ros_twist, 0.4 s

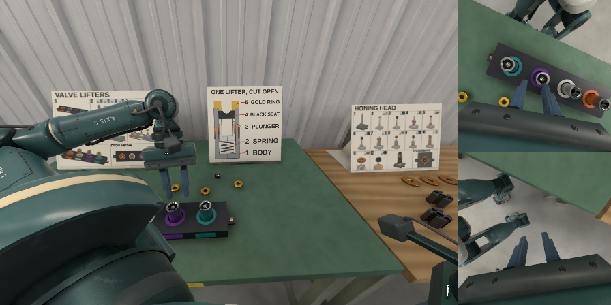R 289 -100 66, 0 1 -100, 99 -17 0, 30. L 208 333 93, -20 -28 -94, -82 58 0, 30. Base. Head 42 33. Camera 95 59 385, 62 56 -54, 67 -74 0

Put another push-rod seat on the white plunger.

right_twist: {linear: {x: 0.000, y: 0.000, z: 0.000}, angular: {x: 0.00, y: 0.00, z: 0.00}}
right_gripper: {position: 0.030}
left_twist: {linear: {x: 0.202, y: 0.050, z: -0.044}, angular: {x: 0.00, y: 0.00, z: 0.00}}
left_gripper: {position: 0.042}
cmd_vel: {linear: {x: 0.000, y: 0.000}, angular: {z: 0.000}}
head: {pan: 0.00, tilt: 0.00}
